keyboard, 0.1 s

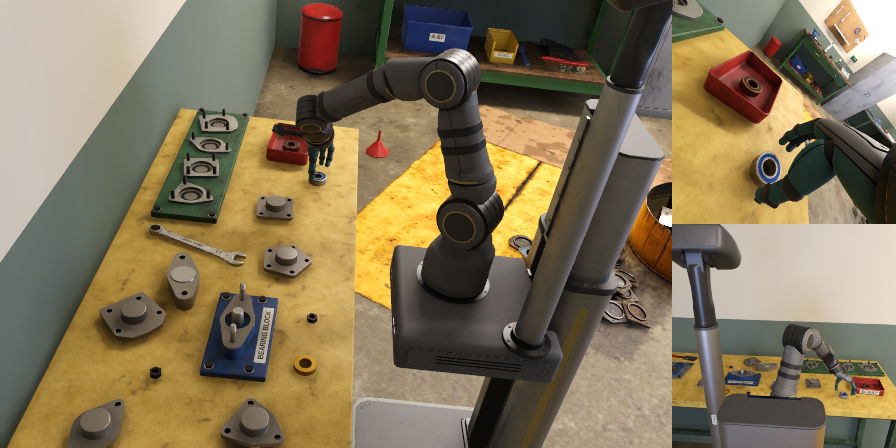R 46 801 1331, 0 100 0, 38 0 93, 60, tips 13 3 105, 20 75 106, 5 75 105. Base. Camera 836, 6 58 81, 99 -11 0

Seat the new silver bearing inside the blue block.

> f4
